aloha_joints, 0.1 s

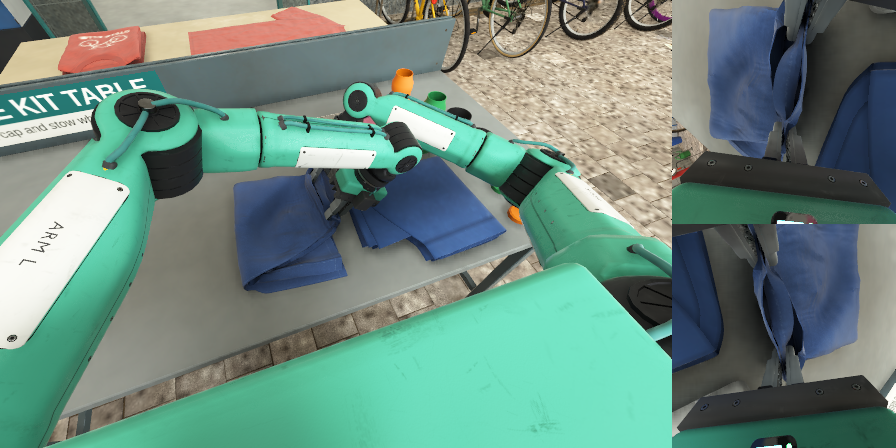R joints 59 40 -60 91 95 -78 -139, 612 -137 38, -9 56 -82, 0 82 57, 7. L joints 92 -20 -110 70 93 -106 87, 489 -139 37, 8 57 -82, -1 -82 -57, 7. Torso joints 561. Base. Camera 124 -25 542, 55 -18 -82, -32 -95 0
[1.604, -0.351, -1.922, 1.226, 1.627, -1.845, 1.518, 0.07, 1.029, 0.694, -1.051, 1.593, 1.659, -1.370, -2.428, 0.06, 0.561, 0.000, 0.000, 0.000]

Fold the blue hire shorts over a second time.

[1.603, -0.361, -1.920, 1.215, 1.628, -1.850, 1.517, 0.05, 1.028, 0.696, -1.049, 1.591, 1.662, -1.371, -2.433, 0.06, 0.561, 0.000, 0.000, 0.000]
